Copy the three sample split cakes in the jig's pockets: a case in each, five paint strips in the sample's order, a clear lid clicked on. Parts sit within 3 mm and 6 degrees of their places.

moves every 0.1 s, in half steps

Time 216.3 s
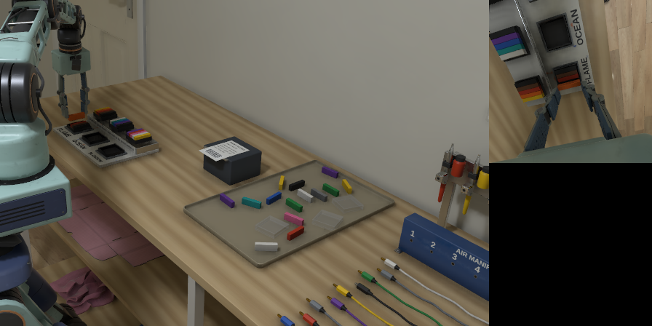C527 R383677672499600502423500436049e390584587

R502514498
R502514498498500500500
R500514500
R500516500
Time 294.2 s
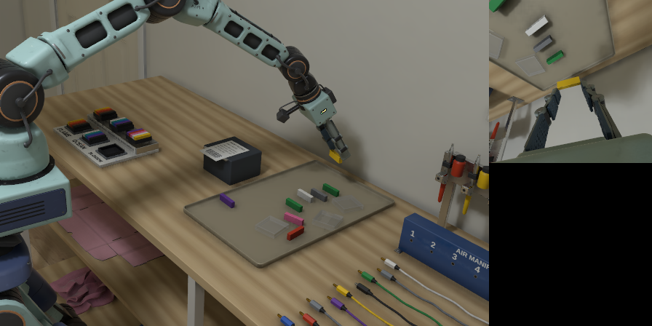C527 R571664599551584521462500592049e461563556

R394492516500466502500
R394500516498464502500
R396500514498464502500
R398502516500464502500
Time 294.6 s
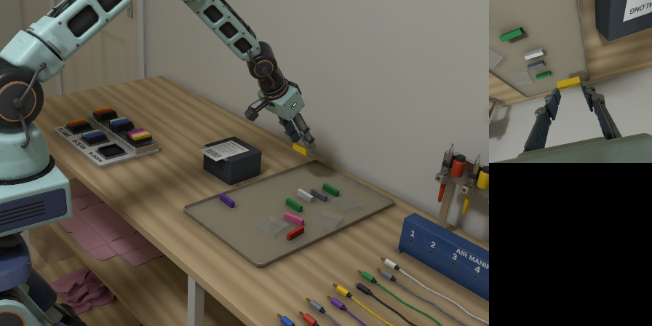C527 R545662603543584534437501578049e457546546

R400502516500464502500
R402502514500464504500
R404502514500464504500
R408500514500464502500
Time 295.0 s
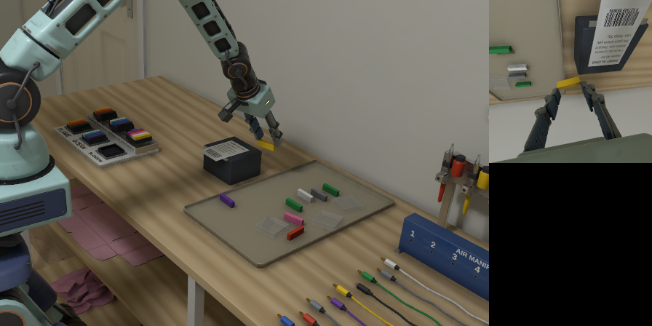C527 R523662607532584544418501558049e459539534

R408500516500464502500
R406502516500464502500
R408502516500464502500
R410502516500464502500
